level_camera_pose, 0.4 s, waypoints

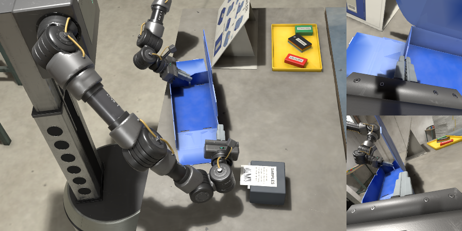R 41 1151 946, 4 5 100, 99 16 -5, 0. L -68 1213 1277, 76 65 6, 8 0 -100, 2. Base. Camera 1259, -8 75 66, 99 11 0
R510788486504505600599516495000 L483803569576565506508500400002 B500500500

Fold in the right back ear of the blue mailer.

R514790485520519596574562472000 L483804569576564506508500400000
